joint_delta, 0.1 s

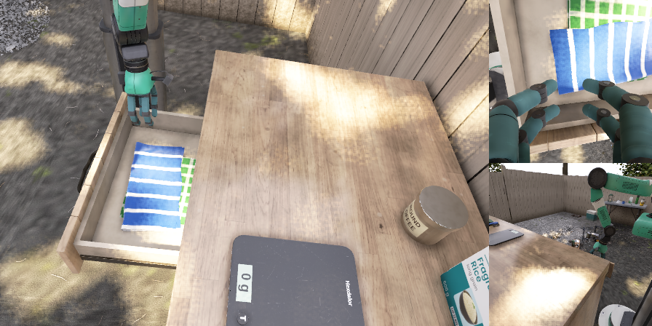R joints -27 74 136 -1 -43 28, 347 152 137, 20 11 -97, 98 -1 20, 30, tips 18 -23 147, 18 23 146, -18 23 146, -18 -23 146. Torso joints 914. Camera 1038 372 863, -62 8 -78, -5 99 14

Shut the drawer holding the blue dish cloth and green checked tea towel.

R594509518436481460501t500500500i500500500m500500500r500500500
